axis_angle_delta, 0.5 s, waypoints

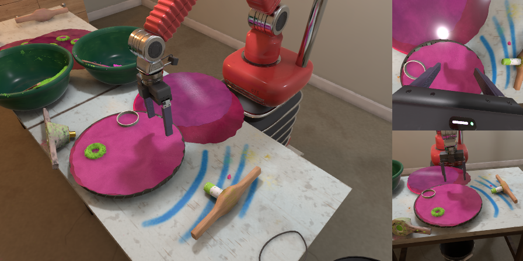R 630 35 130, 0 7 -100, 15 99 7, 106. Camera 1030 611 782, -50 -50 -70, -72 70 1

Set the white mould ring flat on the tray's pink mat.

position: 2.7 -16.0 -1.9; rotation: -0.75 0.04 -0.66 4.9
